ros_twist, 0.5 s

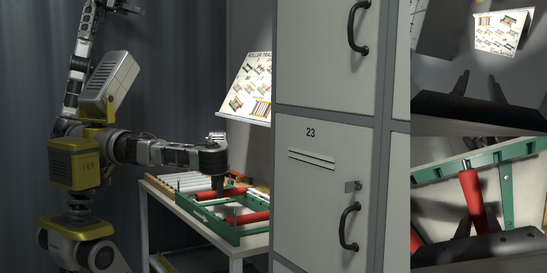R 306 -352 68, 0 1 -100, 43 90 1, 31. L 312 43 757, 40 -87 -28, 88 45 -13, 41. Camera -980 -1346 551, 76 62 -16, 63 -78 -1

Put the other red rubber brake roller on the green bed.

right_twist: {linear: {x: 0.000, y: 0.000, z: -0.047}, angular: {x: 0.00, y: 0.00, z: 0.00}}
right_gripper: {position: 0.000}
left_twist: {linear: {x: 0.000, y: 0.000, z: 0.000}, angular: {x: 0.00, y: 0.00, z: 0.00}}
left_gripper: {position: 0.041}
